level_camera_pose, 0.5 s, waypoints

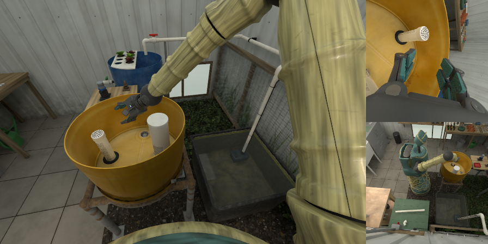R -290 442 563, -73 63 28, -40 -71 58, 62. Base. Head -9 41. Camera 1496, 0 66 75, 100 0 0
R427611391427563528460429558062 B500500500 E500500

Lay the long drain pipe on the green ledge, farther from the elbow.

R449602391431563534438423516062
